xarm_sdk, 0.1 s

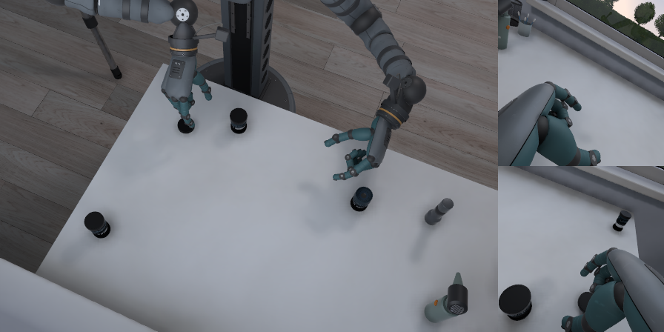R 364 80 75, 2 34 -94, 100 -5 0, 45, tips 15 6 124, 15 87 125, 6 44 74, -10 40 66, -21 39 59. L 364 410 89, 48 -75 -46, -84 -54 0, 44, tips 15 -6 125, 15 -87 125, 6 -44 74, -10 -40 66, -21 -39 60. Camera 873 413 1105, -38 -15 -91, -40 92 1
right.set_servo_cartesian([364.1, 80.0, 75.1, 179.9, -20.1, 87.0])
right.set_gripper_position(394)
right.move_thumb(15.1, 5.9, 124.4)
right.move_index(15.1, 87.3, 125.4)
right.move_middle(6.4, 43.7, 74.0)
right.move_ring(-9.7, 40.4, 65.7)
right.move_little(-21.4, 38.9, 59.3)
left.set_servo_cartesian([364.5, 409.7, 89.1, 179.6, -62.7, -57.1])
left.set_gripper_position(393)
left.move_thumb(15.2, -5.7, 124.5)
left.move_index(14.5, -86.7, 125.4)
left.move_middle(6.4, -43.6, 73.9)
left.move_ring(-9.9, -40.0, 66.1)
left.move_little(-21.3, -38.9, 59.6)

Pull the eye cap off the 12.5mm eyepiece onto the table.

right.set_servo_cartesian([352.2, 100.9, 92.9, 180.0, -22.6, 89.9])
right.set_gripper_position(397)
right.move_thumb(15.1, 5.6, 124.5)
right.move_index(15.1, 87.5, 125.4)
right.move_middle(6.4, 43.7, 74.1)
right.move_ring(-9.8, 40.6, 65.8)
right.move_little(-21.2, 38.9, 59.3)
left.set_servo_cartesian([353.9, 358.0, 86.6, 179.5, -62.7, -65.1])
left.move_thumb(15.3, -5.3, 124.5)
left.move_index(14.6, -86.9, 125.5)
left.move_middle(6.5, -44.0, 73.6)
left.move_ring(-9.9, -40.0, 66.3)
left.move_little(-21.0, -38.9, 59.5)
